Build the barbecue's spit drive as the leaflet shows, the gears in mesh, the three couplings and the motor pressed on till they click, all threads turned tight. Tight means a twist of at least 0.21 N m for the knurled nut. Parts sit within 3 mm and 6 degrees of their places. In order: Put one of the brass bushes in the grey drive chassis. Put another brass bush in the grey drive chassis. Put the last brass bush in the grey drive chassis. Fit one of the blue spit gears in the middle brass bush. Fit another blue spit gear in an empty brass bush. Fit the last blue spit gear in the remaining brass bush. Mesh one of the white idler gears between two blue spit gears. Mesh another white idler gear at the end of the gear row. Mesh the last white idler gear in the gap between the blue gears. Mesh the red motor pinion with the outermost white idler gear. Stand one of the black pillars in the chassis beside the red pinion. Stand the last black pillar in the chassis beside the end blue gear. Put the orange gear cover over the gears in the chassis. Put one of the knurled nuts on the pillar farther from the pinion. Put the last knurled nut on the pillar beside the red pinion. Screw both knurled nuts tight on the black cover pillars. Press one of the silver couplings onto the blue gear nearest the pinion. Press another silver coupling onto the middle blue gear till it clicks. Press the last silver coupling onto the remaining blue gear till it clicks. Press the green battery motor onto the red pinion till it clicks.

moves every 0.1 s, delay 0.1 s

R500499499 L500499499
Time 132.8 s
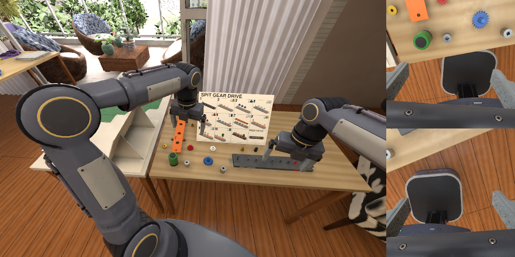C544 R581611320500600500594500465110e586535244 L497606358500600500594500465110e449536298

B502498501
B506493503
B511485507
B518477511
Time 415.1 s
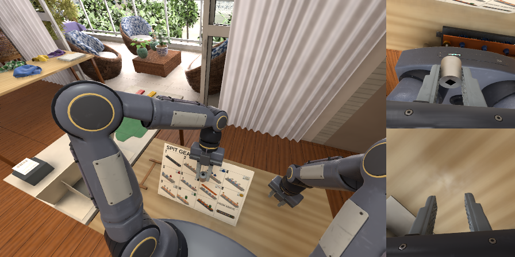C544 R596675312500600500557500418037e585547278 L511628312488591461596500471027e457537303

L497535488
L498545495
L499549498e519513527
L499547499
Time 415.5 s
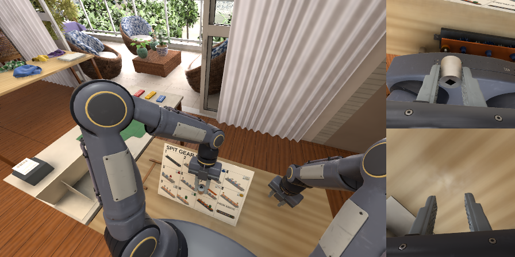C544 R596675312500600500557500418037e585547278 L510646309488591460596500471027e463540310

L499540499
L499533499
L499525499
L499514499
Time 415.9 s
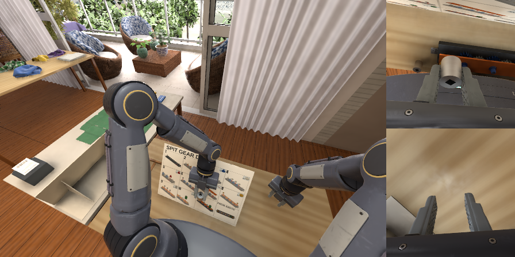C544 R596675312500600500557500418037e585546278 L510660309488591461596500471027e470545318

hold
hold
hold
B498498500
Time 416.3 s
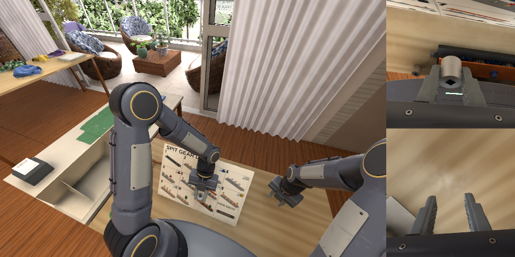C544 R596675312500600500557500418037e585546278 L510661309488591461596500471027e470546319

B492494500
B482487500
B472479500
B464473500
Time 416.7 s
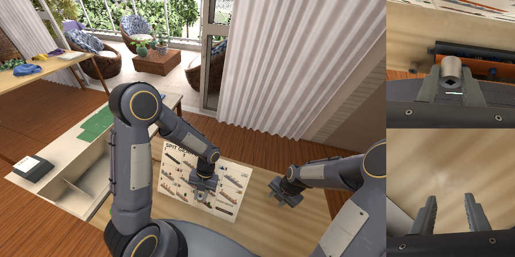C545 R596675311500600499557500418037e585546276 L510661308488591461596500471027e471546318

B457468500
B450463500
B448461500
B446459500
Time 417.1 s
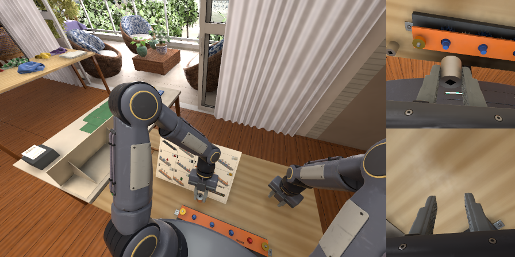C545 R596675312500600500557500418037e585546277 L510661308488591461596500471027e470546318

B447460500
B447460500
B451464500
B456468500
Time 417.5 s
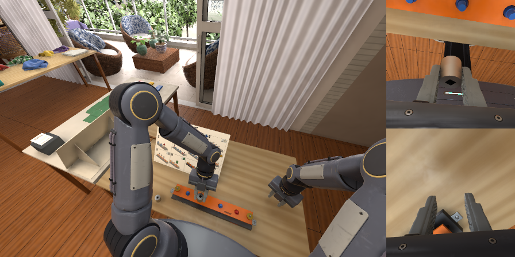C544 R596675312500600500557500418037e584547278 L510661309488591461596500471027e470546319

L499500501 B464473500
B473480500
B482486500
B492494500
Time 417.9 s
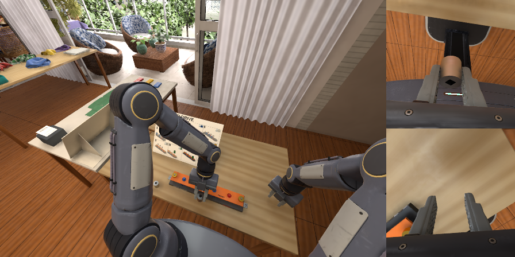C544 R596675313500600500557500418037e584547279 L510661309488591461596500471027e470546320

hold
hold
hold
hold
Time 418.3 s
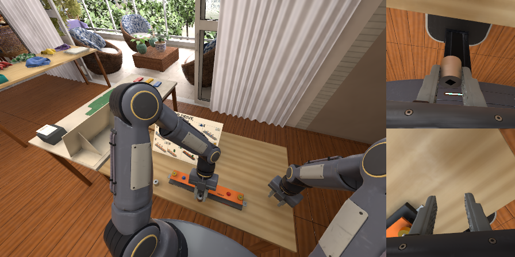C544 R596675312500600500557500418037e585547278 L510662309488591461596500471027e471546319

L505503504
L510508511
L516514518
L521518523
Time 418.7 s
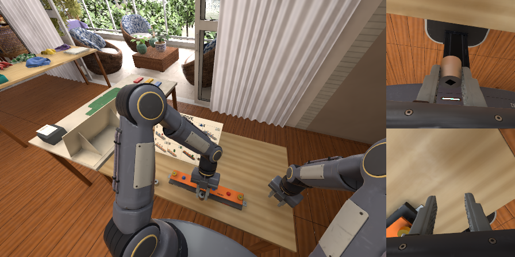C544 R596675312500600500557500418037e585547278 L514665313488591461596500471027e475549323

L526522528
L528524531
L526524528
L522522523
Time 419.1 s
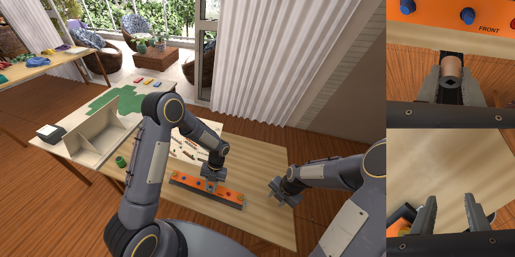C544 R596675312500600500557500418037e584546278 L525674325488591460596500471027e485561331

L516518516
L509513510
L504507504
hold
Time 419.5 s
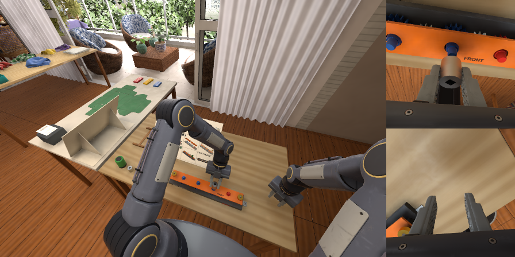C544 R596675312500600500557500418037e584546277 L530681330488591461596500471027e490567334

hold
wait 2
L499502499
L499504499
L499505499
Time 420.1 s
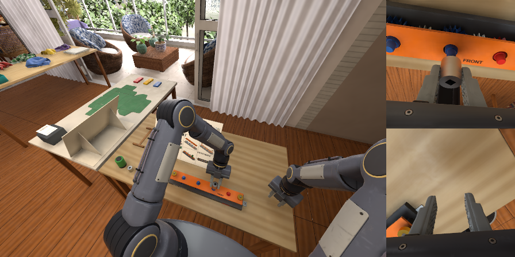C544 R596675312500600500557500418037e584546278 L530681330488591461596500471027e490568335

L499504499
L499504499
L499504499
hold
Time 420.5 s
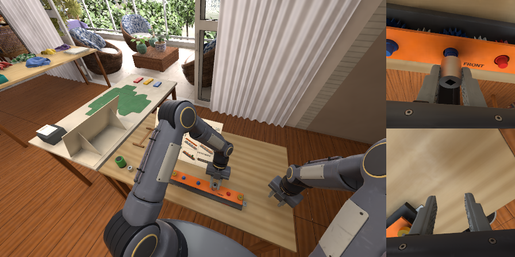C544 R596675312500600500557500418037e584546278 L530683330488591461596500471027e491569335

hold
hold
hold
hold
hold
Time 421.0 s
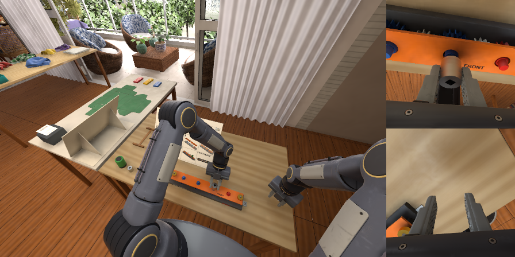C544 R596675312500600500557500418037e584546278 L530684330488591461596500471027e491569335

L499500499
hold
hold
L499501499
L499503499
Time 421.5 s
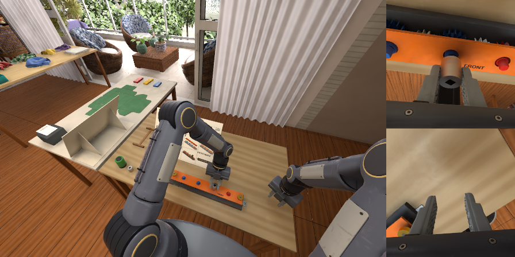C544 R596675312500600500557500418037e584546278 L530684330488591461596500471027e491569335

L499504499
L499504499
L499506499
L499508499
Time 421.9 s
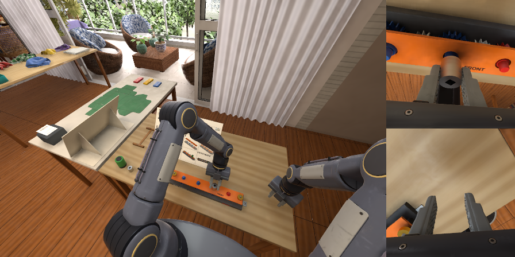C544 R596675312500600500557500418037e585547278 L530685330488591461596500471027e491570336

L499509499
L499510499
L499510499
L499509499
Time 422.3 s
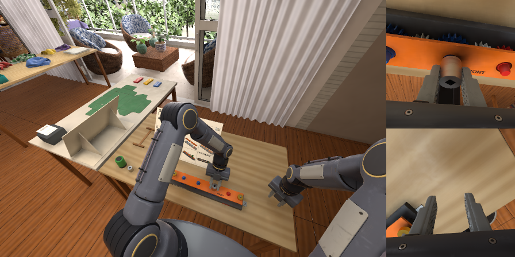C544 R596675312500600500557500418037e585547278 L530686331488591460596500471027e492571337

hold
hold
L498505498
L498500498
L499499498
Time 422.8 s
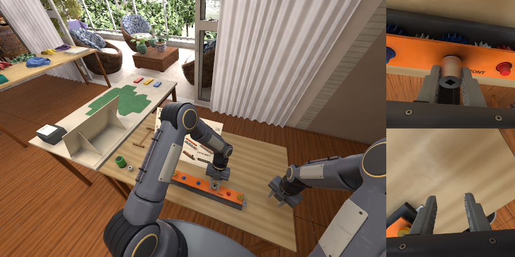C544 R596675312500600500557500418037e585547278 L530686330488591461596500471027e491570336

hold
R499499499
L499499499
L499499499500500500510
L499499499500500500509
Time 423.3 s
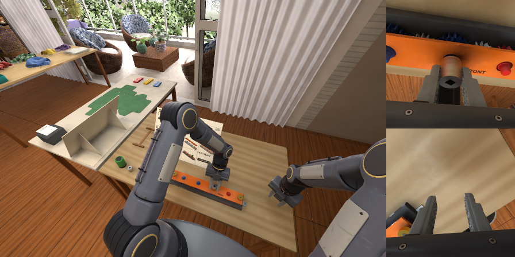C544 R596675312500600500557500418037e584546277 L529686330488591461596500471027e492570336

hold
hold
hold
L500500500
hold
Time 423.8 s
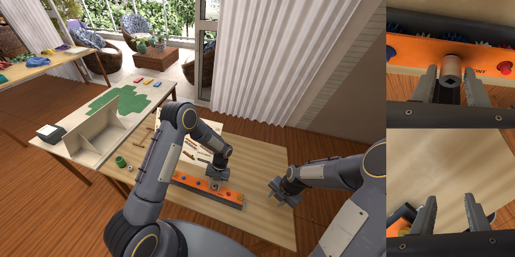C544 R596675312500600500557500418037e584547278 L529686330488591461596500471036e492570336

hold
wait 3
L499491499
L499483499
L497479500
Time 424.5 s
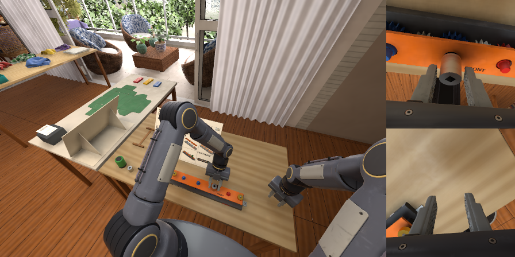C544 R596675312500600500557500418037e584547278 L529683330488591461596500471036e490568335

L493480500501500499500
L484482502503500499500
L473486503504500499512
L462491505505500499500
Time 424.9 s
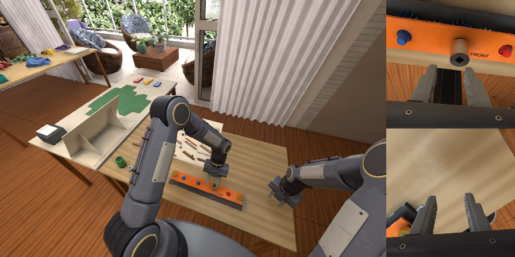C544 R596675312500600500557500418037e584547278 L523675331489593464596500471036e484560331

L455496506506500498500
L449499507507500498500
L448501507507500498500
L449503508507500498500
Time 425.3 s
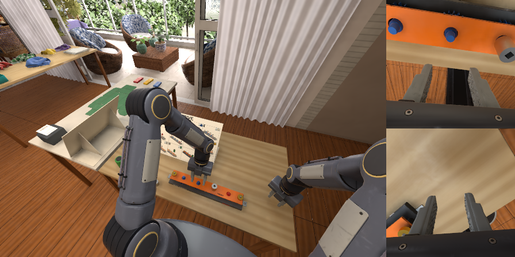C544 R596675312500600500557500418037e585547278 L503675334492596473596500471048e471553328

L449504508507500498500
L449506507507500498500e469493493
L448507507507500498500e470495493
L450508507507500499500e473497494
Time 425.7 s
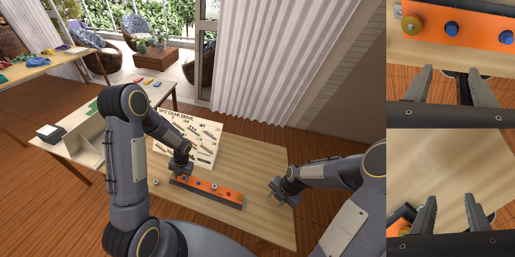C544 R596675312500600500557500418037e585547278 L482678338496598483596499471048e458550324

L450509507508500499500
L450511507508500498500
L453512507507500498500
L457513506506500499500
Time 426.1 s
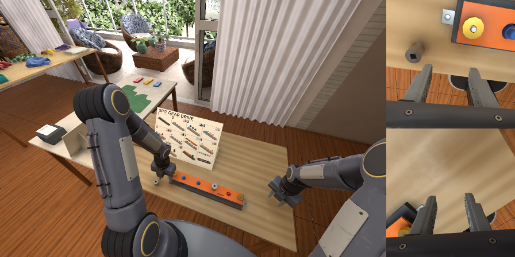C544 R596675312500600500557500418037e585547278 L462682341499600493596499471048e447550323

L465514505505500499500
L477513503504500499500
L485512502503500499500
L493507500502500500500
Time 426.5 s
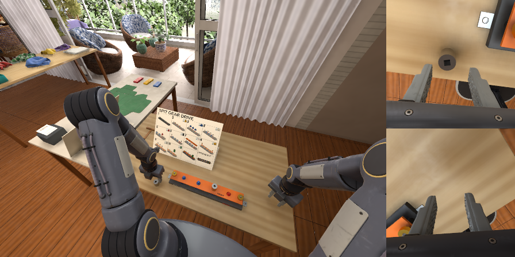C544 R596675312500600500557500418037e585547278 L451688343500600499596499471048e441554324

hold
hold
L500499499
L500501499
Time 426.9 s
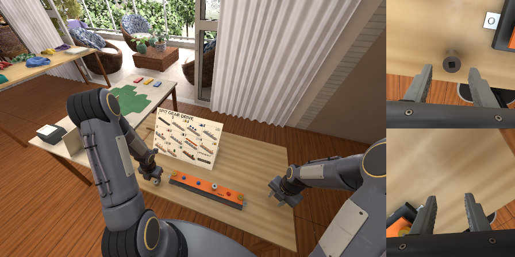C544 R596675312500600500557500418037e585547278 L450689343500600500596500471048e441554325

L501508500
L502516500
L501520500
L500520499
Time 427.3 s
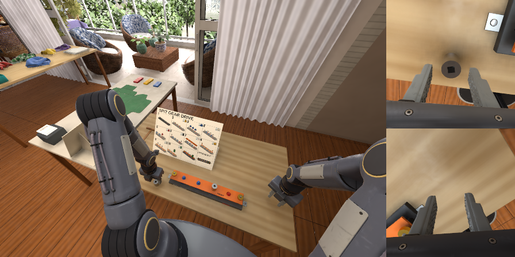C544 R596675312500600500557500418037e585547278 L451694343500600500596500471048e444559330

L500516499
L500510499
L500504499
hold
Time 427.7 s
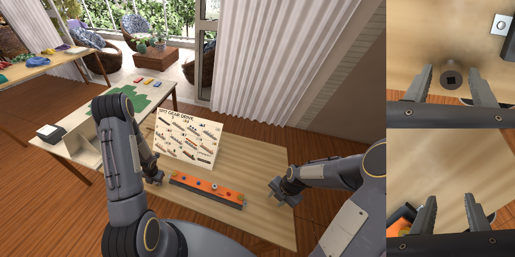C544 R596675312500600500557500418037e585547278 L450699343500600500596500471048e446563335

hold
L500499499500500500460
L500499499500500500460
L500499499501500500460
L500499499501500500460
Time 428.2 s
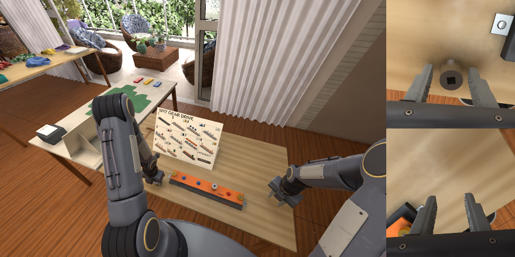C544 R596675312500600500557500418037e585547278 L451699343500600500596500471032e446563335

hold
L500500499
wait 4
L500491499
L502481499
